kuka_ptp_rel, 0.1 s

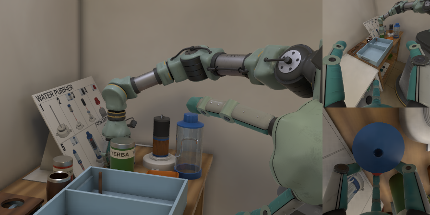R joints 28 88 -57 58 -96 77 39, 267 -751 18, 0 0 -100, 9 100 0, 41, tips 0 -29 146, 25 14 146, -24 14 146. L joints 57 34 -27 101 -90 95 -138, 468 69 355, -13 -95 -28, -94 3 34, 142, tips 0 82 147, 71 -41 147, -71 -41 147. Torso joints 417. Base. Camera 781 390 498, -50 -84 -22, -86 50 4

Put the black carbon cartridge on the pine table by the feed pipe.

R: GRIP(45.5)
R: SET_index({index_x -0.5, index_y -0.7, index_z 1.0})
